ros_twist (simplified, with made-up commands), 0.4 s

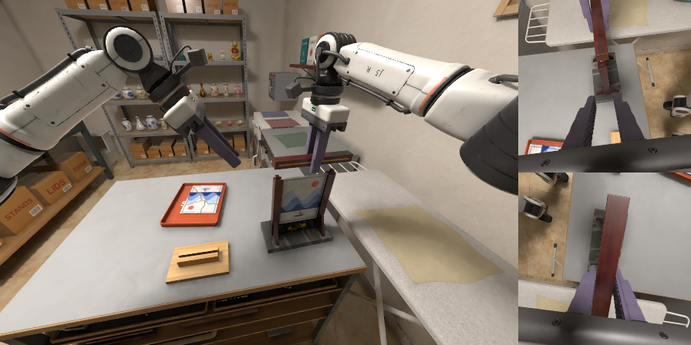R 589 -76 299, 0 0 -100, 94 33 0, 26. L 522 126 343, 20 -54 -82, -94 -34 0, 30. Base. Head 8 33. Camera 158 13 546, 83 11 -55, 14 -99 0

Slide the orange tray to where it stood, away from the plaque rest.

right_twist: {linear: {x: 0.000, y: 0.029, z: -0.045}, angular: {x: -0.01, y: -0.02, z: 0.00}}
right_gripper: {position: 0.000}
left_twist: {linear: {x: -0.048, y: 0.137, z: -0.043}, angular: {x: 0.00, y: 0.00, z: 0.00}}
left_gripper: {position: 0.030}
cmd_vel: {linear: {x: 0.000, y: 0.000}, angular: {z: 0.000}}
head: {pan: 0.00, tilt: 0.00}
